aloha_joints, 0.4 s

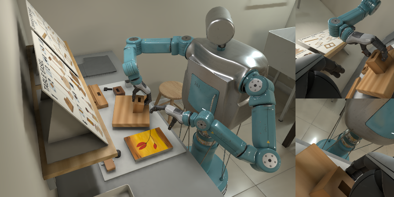R joints 89 48 -82 110 104 -92 -87, 408 -204 115, 23 -14 -96, -83 49 -27, 46, tips 16 16 125, 21 77 125, 4 78 126. L joints 40 43 -46 133 51 -40 5, 419 17 158, 26 -51 -82, -38 73 -57, 96, tips 15 12 123, 21 -106 124, 4 -106 125. Torso joints 262. Camera 957 651 895, -46 -65 -60, -84 55 5
[0.697, 0.756, -0.802, 2.319, 0.897, -0.700, 0.094, 1.00, 0.015, 0.012, 0.123, 0.021, -0.106, 0.124, 0.004, -0.106, 0.125, 1.547, 0.837, -1.429, 1.923, 1.823, -1.603, -1.518, 0.48, 0.016, 0.016, 0.125, 0.021, 0.077, 0.125, 0.004, 0.078, 0.126, 0.262]

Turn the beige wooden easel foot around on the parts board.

[0.695, 0.757, -0.802, 2.321, 0.896, -0.699, 0.094, 1.00, 0.015, 0.012, 0.123, 0.021, -0.106, 0.124, 0.004, -0.106, 0.125, 1.536, 0.877, -1.407, 1.975, 1.791, -1.505, -1.216, 0.32, 0.019, 0.058, 0.111, 0.020, 0.050, 0.118, 0.004, 0.061, 0.121, 0.262]
